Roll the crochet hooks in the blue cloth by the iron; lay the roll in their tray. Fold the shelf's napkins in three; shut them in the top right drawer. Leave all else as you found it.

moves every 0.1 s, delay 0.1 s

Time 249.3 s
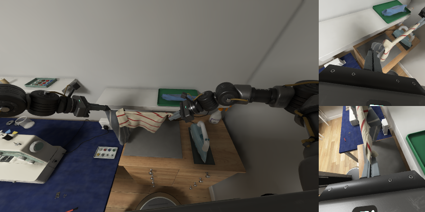C545 R513617344424565505506500600002e622556315 L427600348558564551566500425002e346552266 E495545

hold
hold
hold
hold
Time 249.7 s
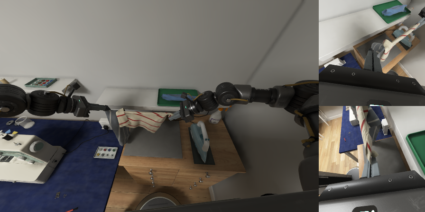C545 R513617344424565505506500600002e622556315 L427600348558564551566500425002e346552266 E495545

L495500500500501500490
L490501501500502500500
L484502501500502500500
L480503501500502500500
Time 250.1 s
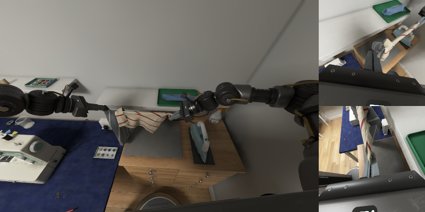C545 R513617344424565505506500600002e622556315 L424601348559564550565499424001e345553264 E495545

L478503501500503501500
L477503501500503501500
L476503501500503501500
L477503501500502501500
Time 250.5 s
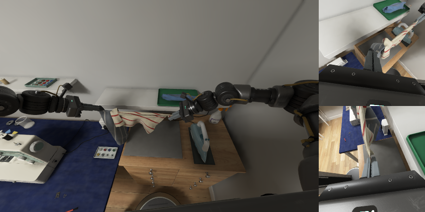C545 R513617344424565505506500600002e621556316 L416602349562563547561499421001e344553260 E495545

L480502501500501502500
L482501500500501502500
L487500500
hold
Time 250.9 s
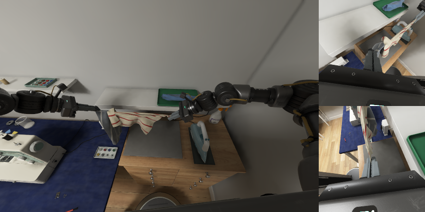C545 R512617344424564505506500600002e621556316 L412602349564563545558499419001e344553259 E495545

hold
hold
L490500500
L488500501
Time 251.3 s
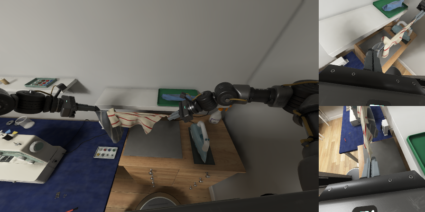C545 R512617344423564505506500600002e621556316 L411602349564563544558498419001e344554259 E495545

L486500501
L486500501
L485500500
L485499501
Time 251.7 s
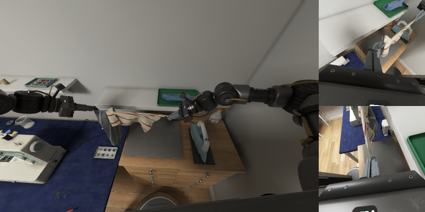C545 R512617344423564505506500600002e621556316 L409603349564563544558498419001e344554259 E495545

L485499501
L486499501
hold
hold
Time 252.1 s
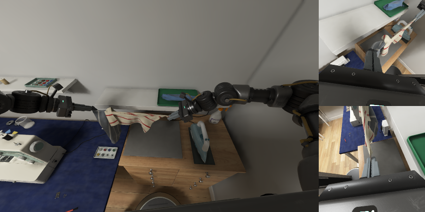C545 R512617344423564505506500600002e621556316 L407603349564563544558498418001e343554258 E495545

hold
hold
L488499501
L486499501
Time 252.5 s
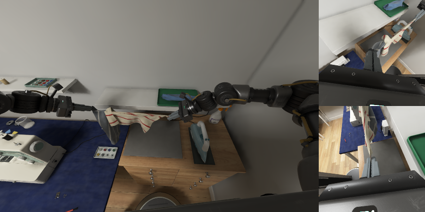C545 R512617344423564505506500600002e621556316 L407603349564563544558498418001e343554258 E495545

L484499501
L483499501
L483499501
L483499501
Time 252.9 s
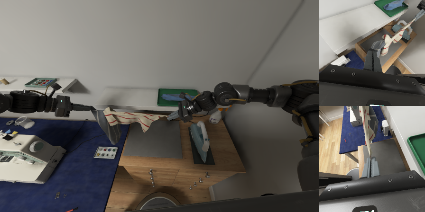C545 R511617344423564505506500600002e621556316 L405603349565562544557498418001e343554258 E495545

hold
hold
hold
hold
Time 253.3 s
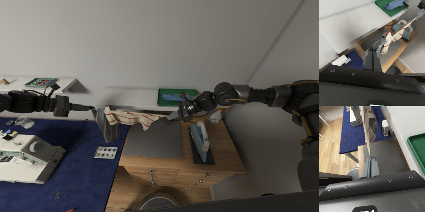C545 R511617344423564505506500600002e621556316 L404603349565563544557498418001e343553257 E495545

L487499501
L485499501
L484499501
L483499501
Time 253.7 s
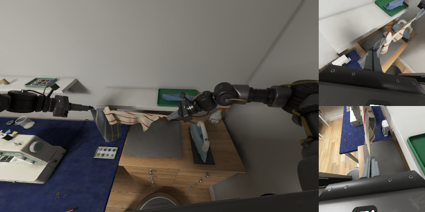C545 R511617344423564505506500600002e620556316 L403603349565563543557498418001e343553257 E495545

L483498501
L483498501
L484498501
hold
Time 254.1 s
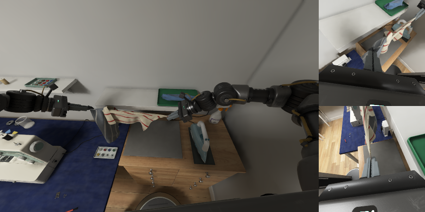C545 R511617344423564505506500600002e620556316 L401603349565563543557498418001e343553257 E495545

hold
hold
L485499501
L483499501
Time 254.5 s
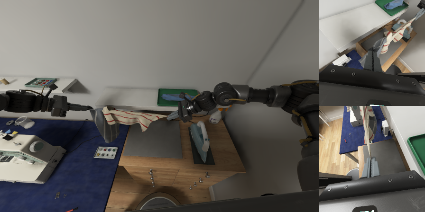C545 R511617344423564505506500600002e620556316 L401603349565563543557498418001e343553257 E495545

L482499501
L481498502
L481498502
L482498501
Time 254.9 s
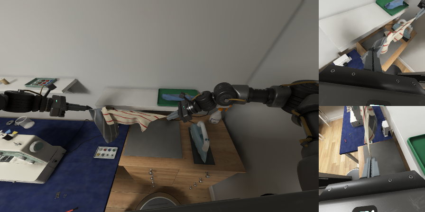C545 R511617344423563505506500600002e620556316 L399603350565563543556498417001e343553257 E495545

L483498501
hold
hold
hold
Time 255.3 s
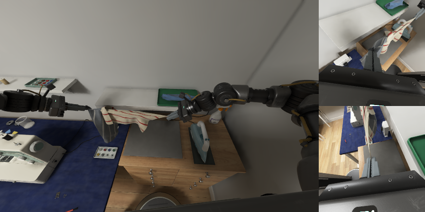C545 R511617344423563505506500600002e620556316 L399603350565562543556498417001e343553257 E495545

hold
hold
hold
hold
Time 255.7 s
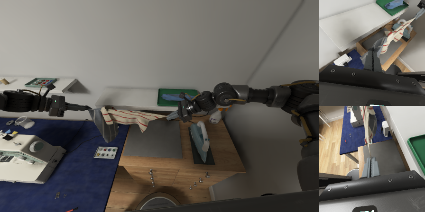C545 R510617344423563505506500600002e620556316 L399603350565562543556498417001e343553257 E495545

hold
hold
hold
hold
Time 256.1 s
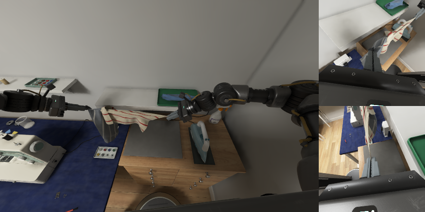C545 R510617344423563505506500600002e620556316 L399603350565562543556498417001e343553257 E495545

hold
hold
hold
hold
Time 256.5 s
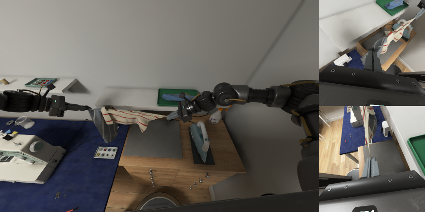C545 R510617344423563505506500600002e620556316 L399603350565562543556498417001e343553257 E495545

hold
hold
hold
hold
hold
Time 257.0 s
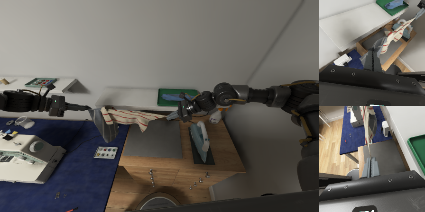C545 R510617344423563505506500600002e620556316 L399603350565562543556498417001e343553257 E495545

hold
hold
hold
hold
L493499500
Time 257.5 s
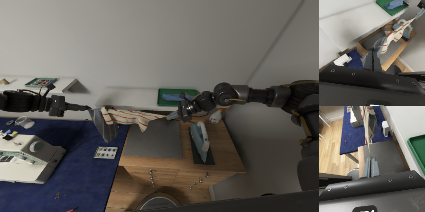C545 R510617344423563505506500600002e620556316 L399603350565562543556498417001e343553257 E495545

L502499500501495503500
L513500499501495503500
L521500499501495503500
L527500498e502497505
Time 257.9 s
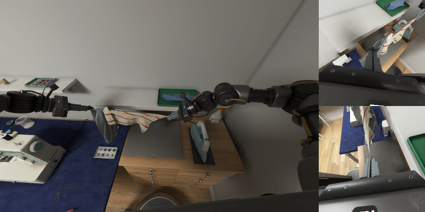C545 R512617344423564505506500600002e621556316 L405603349563563545559499419001e343554257 E495545

L531501498500497502500
L534501498500497501500
L536502498
L538502498500498500500
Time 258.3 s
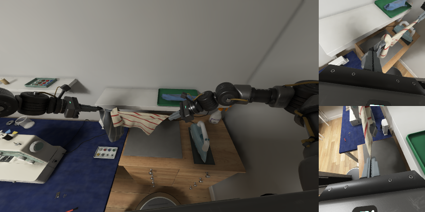C545 R514617344424564505506500600002e622556315 L418604348560564548562500422001e345554262 E495545

L538502497
L537501497501499500500
L534501498501499500500
L528501498500498500500
